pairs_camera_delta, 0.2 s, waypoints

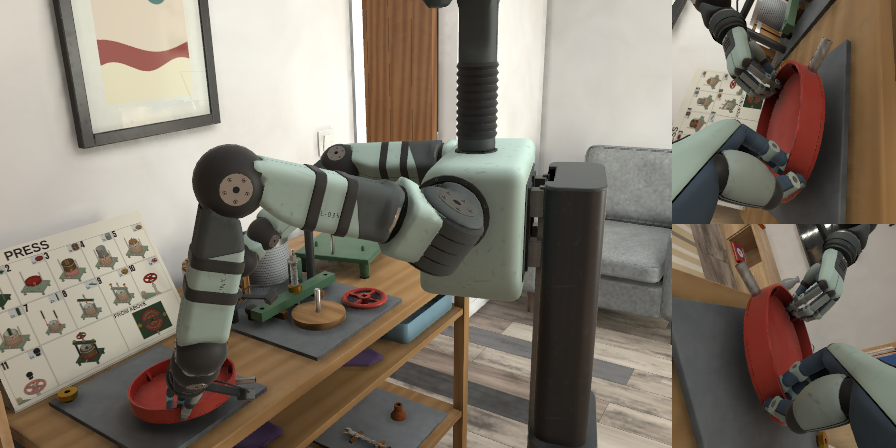R -250 257 1178, -25 95 20, -24 13 -96, 0, tips 12 35 103, 17 44 105, 3 46 106, -10 50 102. L -251 310 1005, -25 89 38, 23 44 -87, 0, tips 13 -34 104, 18 -43 106, 6 -45 105, -10 -49 101. Base. Camera 643, -5 -95 -30

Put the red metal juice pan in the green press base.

R: position x=+0 y=-2 z=-1 rotation rx=+0.0 ry=+0.1 rz=+0.1 thumb thumb_x=+6 thumb_y=+33 thumb_z=-22 index index_x=-1 index_y=-20 index_z=-11 middle middle_x=+1 middle_y=-13 middle_z=-7 ring ring_x=+0 ring_y=-4 ring_z=-1 | L: position x=+0 y=-2 z=+0 rotation rx=+0.1 ry=+0.0 rz=+0.1 grip=+1 thumb thumb_x=+5 thumb_y=-34 thumb_z=-21 index index_x=-3 index_y=+24 index_z=-13 middle middle_x=-2 middle_y=+12 middle_z=-6 ring ring_x=+1 ring_y=+3 ring_z=-2 | base forward=+0 left=+0 turn_left=+0.0
